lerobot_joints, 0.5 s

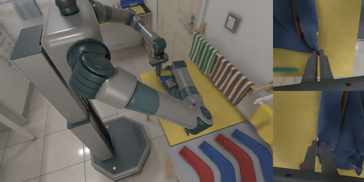R joints 51 21 -83 100 53 -89 -18, 491 -36 797, 0 -1 -100, 99 11 0, 13. L joints 56 40 -89 114 57 -82 -6, 465 179 818, -1 0 -100, -99 -13 1, 7. Torso joints 825. Base. Camera 132 -585 1641, 12 63 -77, 95 -30 -9
{"right_j1.pos": 51.0, "right_j2.pos": 20.5, "right_j3.pos": -83.3, "right_j4.pos": 100.4, "right_j5.pos": 52.9, "right_j6.pos": -89.2, "right_j7.pos": -18.4, "right_grip.pos": 10, "left_j1.pos": 55.8, "left_j2.pos": 40.4, "left_j3.pos": -89.5, "left_j4.pos": 114.4, "left_j5.pos": 57.2, "left_j6.pos": -81.8, "left_j7.pos": -6.2, "left_grip.pos": 5, "t1.pos": 825.5, "forward.pos": 0.0, "left.pos": 0.0, "turn_left.pos": 0.0}

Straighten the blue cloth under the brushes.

{"right_j1.pos": 49.5, "right_j2.pos": 21.0, "right_j3.pos": -78.9, "right_j4.pos": 100.7, "right_j5.pos": 52.0, "right_j6.pos": -92.1, "right_j7.pos": -3.8, "right_grip.pos": 14, "left_j1.pos": 55.8, "left_j2.pos": 40.4, "left_j3.pos": -89.5, "left_j4.pos": 114.4, "left_j5.pos": 57.2, "left_j6.pos": -81.8, "left_j7.pos": -6.2, "left_grip.pos": 5, "t1.pos": 825.5, "forward.pos": 0.0, "left.pos": 0.0, "turn_left.pos": 0.0}
